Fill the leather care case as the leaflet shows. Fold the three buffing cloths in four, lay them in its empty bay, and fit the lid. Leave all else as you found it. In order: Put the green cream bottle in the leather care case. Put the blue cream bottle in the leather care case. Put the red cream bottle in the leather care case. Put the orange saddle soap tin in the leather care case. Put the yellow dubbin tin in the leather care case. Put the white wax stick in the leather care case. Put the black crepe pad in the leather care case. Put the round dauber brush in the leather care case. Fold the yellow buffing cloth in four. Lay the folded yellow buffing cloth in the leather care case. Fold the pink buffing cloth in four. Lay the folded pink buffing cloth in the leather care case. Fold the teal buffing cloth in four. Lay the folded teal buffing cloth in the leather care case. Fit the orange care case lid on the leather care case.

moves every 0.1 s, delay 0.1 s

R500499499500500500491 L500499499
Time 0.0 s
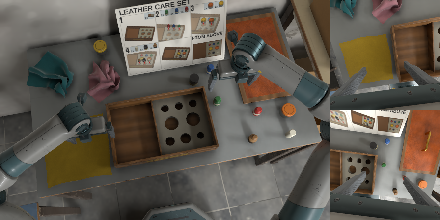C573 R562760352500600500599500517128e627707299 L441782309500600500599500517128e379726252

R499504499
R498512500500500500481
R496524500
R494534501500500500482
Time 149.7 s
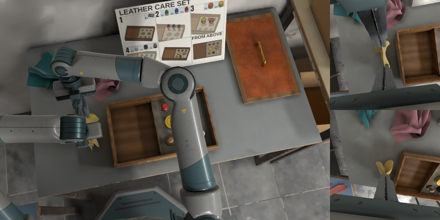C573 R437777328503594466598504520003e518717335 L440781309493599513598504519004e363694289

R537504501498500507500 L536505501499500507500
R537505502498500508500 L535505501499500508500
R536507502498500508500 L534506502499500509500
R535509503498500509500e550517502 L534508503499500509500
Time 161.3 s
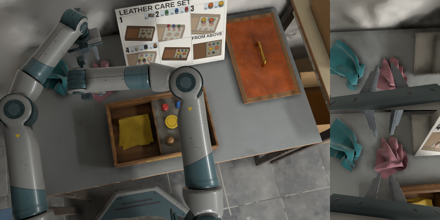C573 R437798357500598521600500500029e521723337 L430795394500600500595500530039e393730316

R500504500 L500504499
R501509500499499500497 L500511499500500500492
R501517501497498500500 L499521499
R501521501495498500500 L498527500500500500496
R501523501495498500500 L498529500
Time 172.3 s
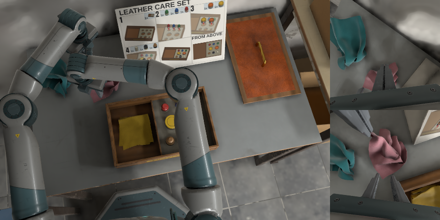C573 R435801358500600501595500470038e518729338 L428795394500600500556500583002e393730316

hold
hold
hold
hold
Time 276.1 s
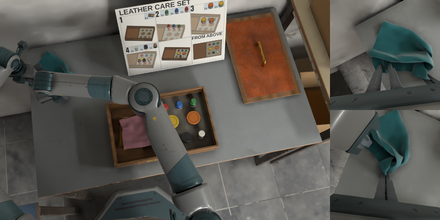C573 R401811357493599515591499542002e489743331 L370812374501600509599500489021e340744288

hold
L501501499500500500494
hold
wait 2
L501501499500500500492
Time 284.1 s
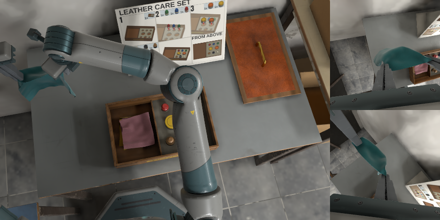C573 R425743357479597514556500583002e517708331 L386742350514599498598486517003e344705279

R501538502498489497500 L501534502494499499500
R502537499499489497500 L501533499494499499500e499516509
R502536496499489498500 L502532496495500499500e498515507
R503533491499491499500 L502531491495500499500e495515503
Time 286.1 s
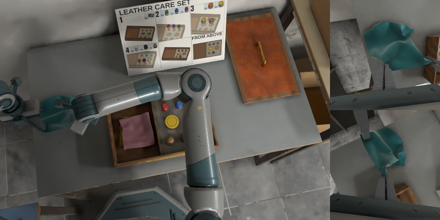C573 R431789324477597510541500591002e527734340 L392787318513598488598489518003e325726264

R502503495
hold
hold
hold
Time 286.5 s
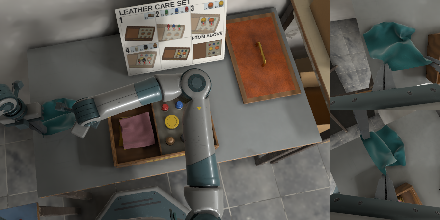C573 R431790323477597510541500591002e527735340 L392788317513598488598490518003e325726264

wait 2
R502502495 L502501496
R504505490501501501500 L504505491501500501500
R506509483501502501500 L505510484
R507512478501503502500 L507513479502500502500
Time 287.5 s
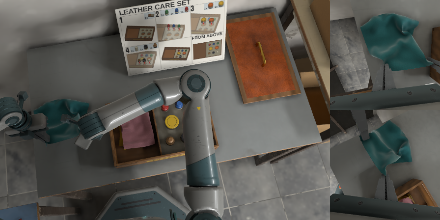C573 R434796313475596513546500589002e527737340 L395795308510599490598492518003e322729261

R509517475500504501500 L508519476e498504498
R509517475500504501500 L508519476501500502500
R509518476500504501500 L508520477501500502500
R509517476500504501500 L508519477501500503500
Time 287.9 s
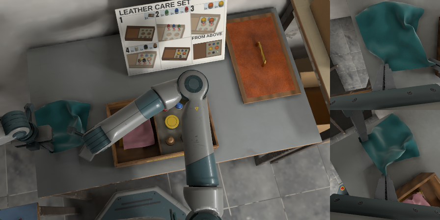C573 R436801306474596514549500587002e526739340 L397801301507599491598494517003e322730260

R508516477500504500500 L507517478500500503500
R507514479500504500500 L507515479500500503500
R506511482500504500500 L506511482499500503500
R505507486 L505508486
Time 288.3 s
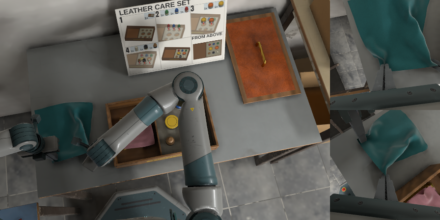C573 R439808298475595516554500584002e522743340 L399808293504600492599498517003e322732261

R504504491500502500500 L503504491500500502500
hold
hold
hold
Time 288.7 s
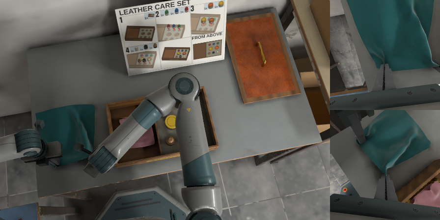C573 R440809295475595517556500583002e520744340 L400810291502600492599500517003e322732262

hold
R503499500 L502499500
R504500500 L504500500
R507500500499500499500 L507501500
R508500500499500498500 L509502500501500501500
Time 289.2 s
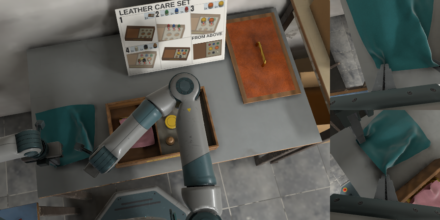C573 R441810295475596516556500583002e521744340 L401810291502600492599500517003e323732263

R509500500499500498500 L509502500502500501500
R509500500499500498500 L509503499
R509501499499500498500 L509503499502500500500
R508501499 L508503499
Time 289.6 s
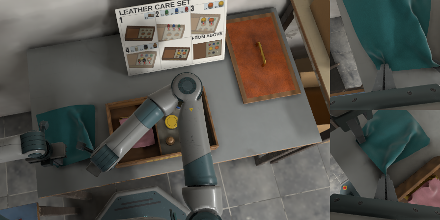C573 R443810296477596515556500583002e523744340 L404811291501600493599500517003e324732266

R507501499499501499500 L506503500
R505500500 L504502499
L503501499
hold
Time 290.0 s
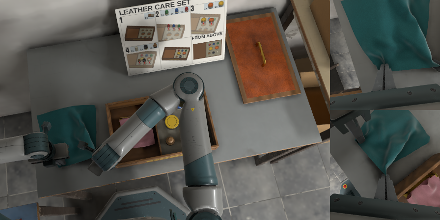C573 R445810296479597514556500583002e524744340 L405812291501600495599500517003e326732268

hold
R501499499
hold
hold
L501501499500500500510
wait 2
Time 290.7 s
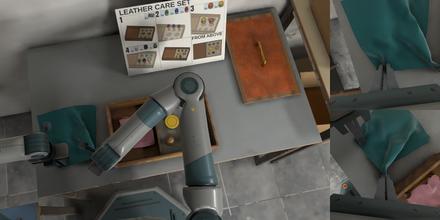C573 R445810296479597514556500583002e524744340 L406812291501600495599500517013e326733268

hold
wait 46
L501500499500500500510
hold
hold
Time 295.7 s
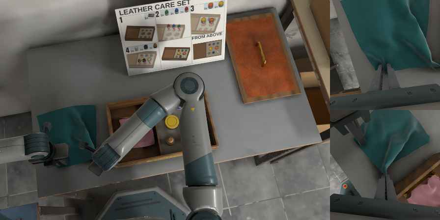C573 R445810296479597514556500583002e524744340 L406812291501600495599500517023e326733268

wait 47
L501500499500500500510
hold
hold
hold
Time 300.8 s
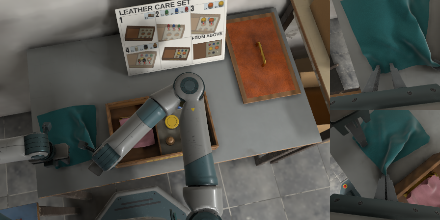C573 R445810296479597514556500583002e524744340 L406812291501600495599500517032e326733268

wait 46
R501499499500500500520 L501500499500500500510
hold
hold
hold
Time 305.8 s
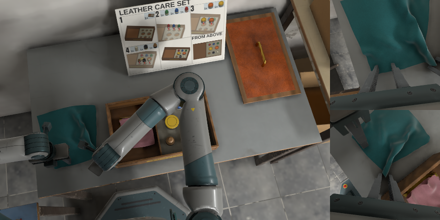C573 R445810296479597514556500583022e524744340 L406812291501600495599500517042e326733268

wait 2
R503489498 L501490499
R505479497500500500503 L500480500e501486496
R507469497500503500500 L499471501500502500500
R507467498499507499504 L498468502500505500500
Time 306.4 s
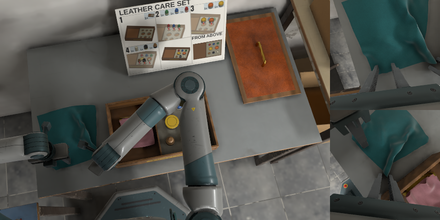C573 R446806295479597514557500582022e525740340 L405809291501600495599500517042e326729267

R503473503498513499500 L495474504500508500500
R500482507497518498506 L493482505500511500500
R497488510497521498500 L491488507500513501500
R497491511497522498500 L491490507500514501500
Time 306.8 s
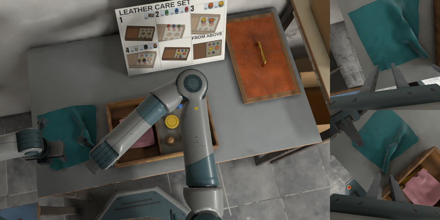C573 R447799296482597515566501575028e525735340 L404801292501600495600500509042e325726265

R497491512497523499500 L491490507500514501500
R497491511497522499500 L491490507500513500500
R496491511497522499500 L491490507500513500500
R496492511497522498504 L491490507500513500500
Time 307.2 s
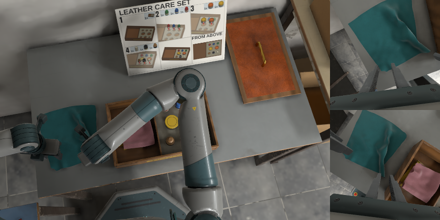C573 R445795301488598515585502552028e522731339 L400797295500600494600500491042e324726262

R496492511497523498500 L491490507501513500500
R497492510497522498504 L491490507501514500500
R497491511497522499500e495491497 L491490506500514501500
R497491511497522499500 L491490507500513501500
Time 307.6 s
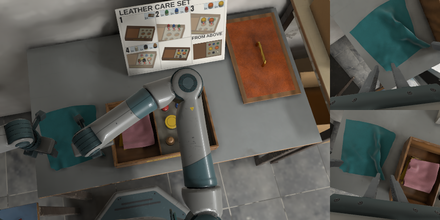C573 R443793304495599513596501528034e520729338 L396794298499600495597500475042e323726260

R497492511497523499500 L491491507500513501500
R497493510497523499500 L491492507500514500497
R496495508498522499500 L493494506500514500500
R496497507498522500500 L495496506501515500500e499499498
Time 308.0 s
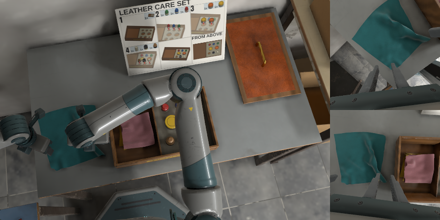C573 R442790308500599511600500502034e519726337 L393792300498600495592500460039e322726259

R496500507499522501500 L497499505501515500500
R497501507499523501503 L498500506501515500500
R497502506499523501500 L498502505501515499500
R497503506499522501500 L498502506501516499500
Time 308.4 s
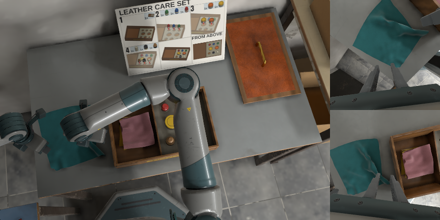C573 R441790311502600509597500476037e517726337 L392792302498600496583500445039e322727259

R497503506499522502500 L499502505501516499500
R497503506499522502500 L499502505501516500500
R497503506499523502500 L499502505501516500500
R497503506498523502500 L499502505501516500500
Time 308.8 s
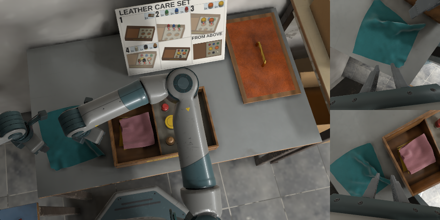C573 R439792313502600507587501451037e517727337 L391793304498600497572499430039e322728259

R497503505498522501500 L499502505500515499500
R497503506499522501500 L499502505500515499500
R497503505499522501500 L499502505501515499500
R497503505499523502500 L499502505501516500500
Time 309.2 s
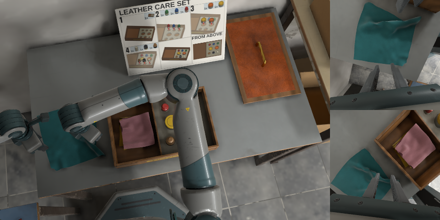C573 R438793315503600504571501430037e517727337 L390794306499600498558499418039e322730260

R496503506499523502500 L499502505501516500500
R497502506499523502503e500500500 L499502506501516500500
R497503506499522501500e500499500 L499502506501516499500
R496502506499522501500 L499501505501515499500
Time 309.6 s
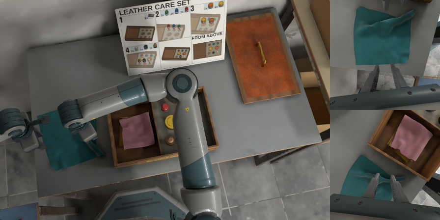C573 R436794317502600502550501413040e517727337 L389795308499600499541500409039e321731260

R496502505499520501500 L499501504501514499500
R497502504499519502500 L500501504501513500500
R498502504499515501500 L500501504500511500500
R499501503499511501500 L500500503500508500500
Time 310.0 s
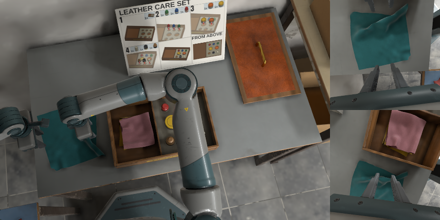C573 R435795319501600500528500404040e517727337 L389796310500600500526500403039e321732260

R500500501500507501500 L500500501
Le500498499
hold
R501499499500500500500
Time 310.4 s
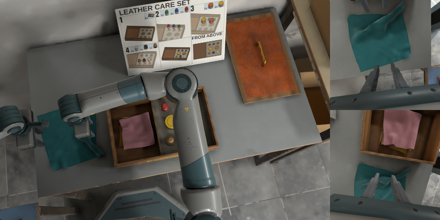C573 R434796320500600500520500402040e517728337 L388796311500600500521500402039e321732260

hold
hold
R501503500500501500500 L502502500500499500500
R502507500500503500500 L502505500500496500500
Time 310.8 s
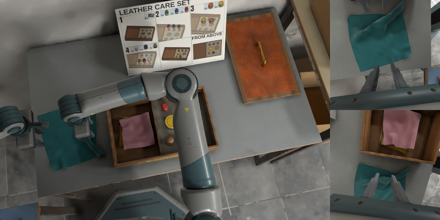C573 R434796320500600500520500402040e517728337 L388796311500600500521500402039e321732260

R503513500500505500500 L503509500500493500500
R504517501500506500500 L503512500500490500500
R504520500500505500500 L503515499500489500500
R504521500500504500500 L503517499500489500500
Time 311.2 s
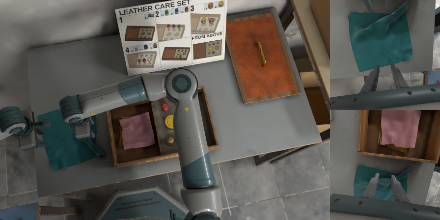C573 R435800320501600500516499401040e517730338 L389799311500600500527500404039e321733260

R502519500 L502520500501492500500
R501518499 L502521500
R501515499 L501519499
R501511499 L501516499
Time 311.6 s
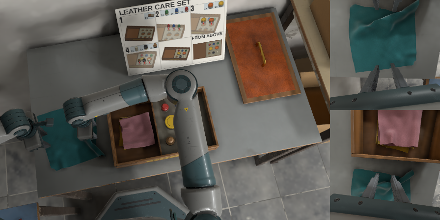C573 R435807320501600499512499401040e518734339 L389805311500600500537500407039e321736261

R501509499 L501512499
R501509499 L501510499
R501509499 L501508499
R501507500 L501507500
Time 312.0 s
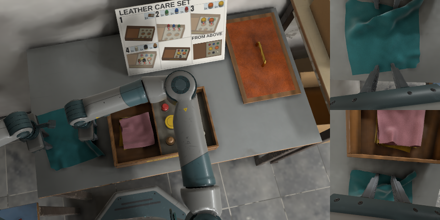C573 R435810320501600499513499401040e518736339 L389811311500600500537500407039e321739261

R501504500
L501502499
hold
hold
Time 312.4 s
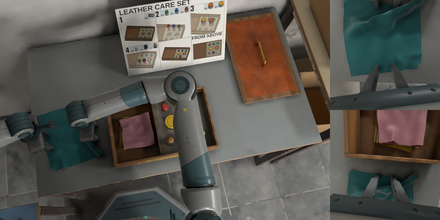C573 R435812320501600500513500401040e518738339 L389812311500600500537500407039e321740261

R501501499500501500493 L501501499500500500494
hold
hold
R501501499500500500500
R501501499500500500494 L501501499500500500493
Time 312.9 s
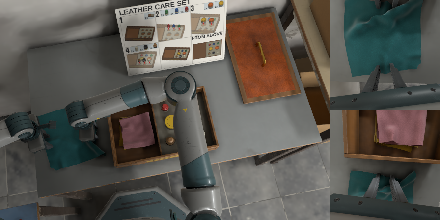C573 R435812320500600500512500401033e518738339 L389812311500600500537500407034e321740261

hold
R501501499500500500494 L501501500500500500494
hold
R501501499500500500494 L501501500500500500494
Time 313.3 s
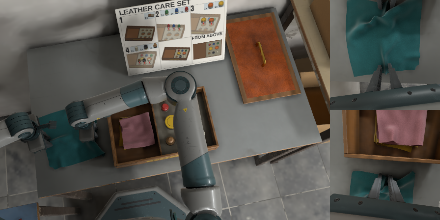C573 R435812320500600500512500401021e518738339 L389812311500600500537500407021e321740261

hold
R501501500500500500492 L501501499500500500493
R501501500500500500492 L501501499500500500493
R501501499500500500495 L501501499500500500495
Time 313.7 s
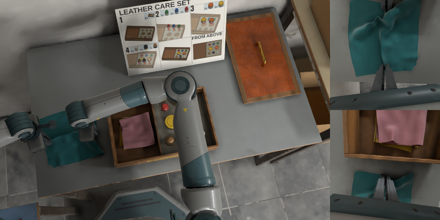C573 R435812320500600500512500401005e518738339 L389812311500600500537500407006e321740262

hold
hold
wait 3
R503495500500499500500 L500496499500501500500
R506489500500498500500 L499490499500503500500
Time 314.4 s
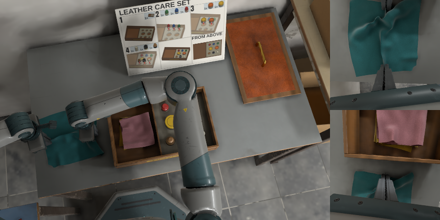C573 R435812320500600500512500401002e518737339 L389812311500600500537500407003e321740261

R509480500500496500500 L498480498500505500500e499489496
R510472499500495500500 L498471497500507500500
R510468498500496500500 L498467496500507500500
R509466498500497500500 L498466495500507500500
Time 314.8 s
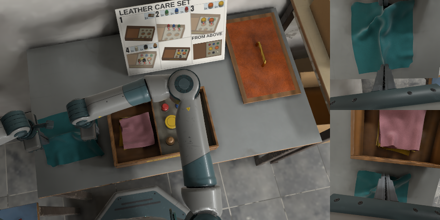C573 R438806321500600500516500401002e520734339 L389806311500600500531500405003e321737260

R508466497499497500500 L499466495500506500500
R506466495 L499465494500506501500
R506466493500498499500 L500466493499505501500
R505466491e502477495 L500466491499504501500
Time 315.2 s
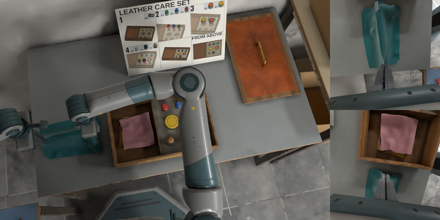C573 R440793320500600499520499402002e523726338 L388793309500600501524501403003e320731258

R505466490e500476494 L501467489499503500500
R504467488500499500500 L502467488500502500500
R504469488 L502469488
R504473489 L502473488500501500500e501486494
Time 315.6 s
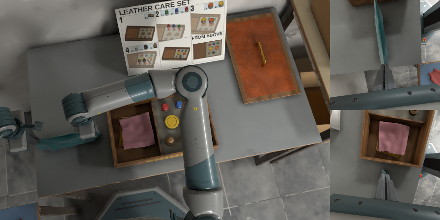C573 R441782316500600500521500402002e524718336 L388782305500600500521500402003e321727256

R503478491 L502478490
R503483493 L502483492
R502490495
R501495497
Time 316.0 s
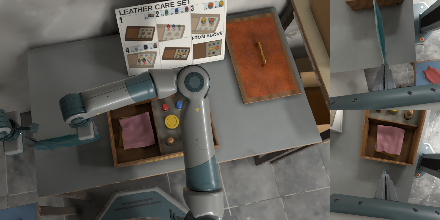C573 R442776314500600500521500402002e524715335 L388777303500600500521500402003e321724254

L501498499
hold
hold
hold
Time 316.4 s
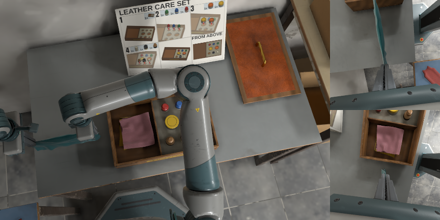C573 R442776314501600500521500402002e524714335 L388776303500600500521500402003e321723254

hold
hold
hold
hold
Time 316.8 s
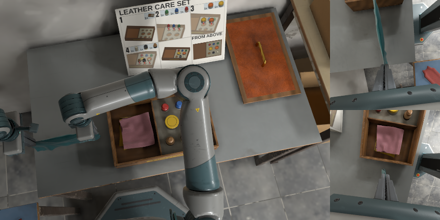C573 R442776314500600500521500402002e524714335 L388776303500600500521500402003e321723254

hold
hold
hold
hold
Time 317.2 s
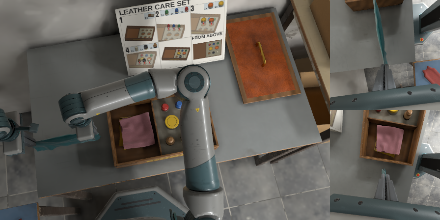C573 R442776314500600500521500402002e524714335 L388776303500600500521500402003e321723254

R501505499 L501504499
R501511499 L501510499
R501519501 L501518501
R500524504499500500500 L500524503499501500500
R499525509496500500500 L499525508497501499500
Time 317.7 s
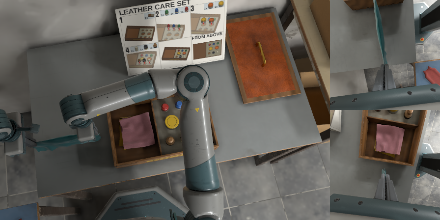C573 R442780314501600500521500402002e523718336 L388780303500600500521500402003e320726255

R499523514493500499500 L498523513494500499500
R498521518491500499500 L497521518491500499500
R497519521490500498500 L497519521490500498500
R497519522490500498500 L496518522490500498500
